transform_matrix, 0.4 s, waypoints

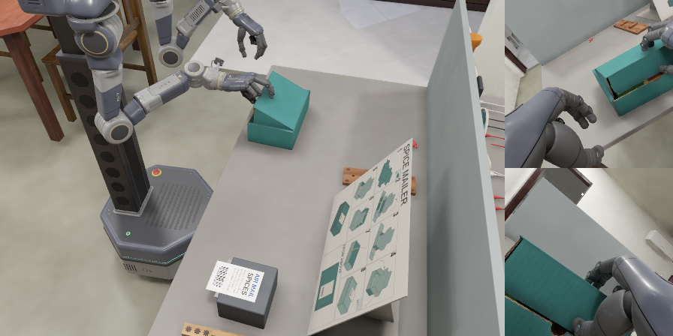R 482 -22 111, 72 -7 -69, 69 -7 72, 44, tips 15 17 124, 24 77 125, 6 77 125, -10 40 65, -21 39 59. L 400 182 143, 3 -23 -97, -98 16 -7, 32, tips 15 -24 124, 24 -70 125, 6 -70 126, -9 -40 66, -21 -39 60. Base. Camera 656 -1137 942, -13 69 -72, 98 18 -1
right matrix: 0.095 0.691 0.717 0.482 0.995 -0.066 -0.069 -0.022 0.000 0.720 -0.694 0.111; gripper: 0.044; thumb: 0.015 0.017 0.124; index: 0.024 0.077 0.125; middle: 0.006 0.077 0.125; ring: -0.010 0.040 0.065; little: -0.021 0.039 0.059
left matrix: -0.169 -0.985 0.034 0.400 -0.960 0.157 -0.232 0.182 0.223 -0.072 -0.972 0.143; gripper: 0.032; thumb: 0.015 -0.024 0.124; index: 0.024 -0.070 0.125; middle: 0.006 -0.070 0.126; ring: -0.009 -0.040 0.066; little: -0.021 -0.039 0.060
base: 0.000 0.000 0.000

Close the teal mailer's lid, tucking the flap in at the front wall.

right matrix: 0.143 0.803 0.578 0.470 0.990 -0.117 -0.082 -0.021 0.002 0.584 -0.812 0.109; gripper: 0.029; thumb: 0.015 0.020 0.124; index: 0.024 0.074 0.125; middle: 0.006 0.075 0.125; ring: -0.010 0.041 0.062; little: -0.021 0.040 0.055
left matrix: -0.307 -0.952 0.006 0.392 -0.946 0.305 -0.109 0.187 0.102 -0.039 -0.994 0.141; thumb: 0.014 -0.023 0.124; ring: -0.010 -0.040 0.065; little: -0.022 -0.039 0.060
